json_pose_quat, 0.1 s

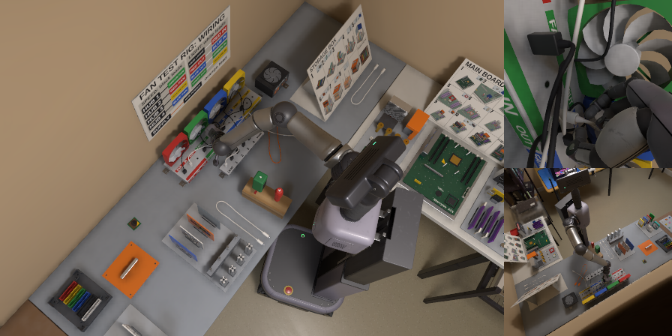R 580 -304 859, -20 -54 -82, 94 -34 0, 6, tips 15 26 91, 15 53 92, 5 37 63, -9 34 56. Base. Camera 286 414 2443, 7 -36 -93, -95 -29 5
{"arm": {"position": [0.580, -0.304, 0.859], "rotation": [0.174, 0.782, 0.546, -0.247], "gripper": 0.006, "thumb": [0.015, 0.026, 0.091], "index": [0.015, 0.053, 0.092], "middle": [0.005, 0.037, 0.063], "ring": [-0.009, 0.034, 0.056]}, "base": [0.000, 0.000, 0.000]}

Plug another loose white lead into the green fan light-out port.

{"arm": {"position": [0.580, -0.301, 0.864], "rotation": [0.172, 0.779, 0.550, -0.246], "thumb": [0.015, 0.026, 0.090], "index": [0.014, 0.053, 0.092], "middle": [0.005, 0.037, 0.064], "ring": [-0.009, 0.034, 0.055]}}
